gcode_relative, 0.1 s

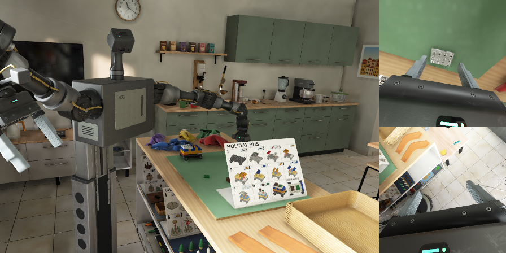R 457 -671 489, 49 27 -83, 40 -91 -6, 110. L 448 767 64, 9 14 -99, -84 55 0, 76. Base. Camera 975 -1013 702, -45 85 -26, 88 48 5

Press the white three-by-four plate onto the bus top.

T2 G91 G1 X1.5 Y0.7 Z-1.3
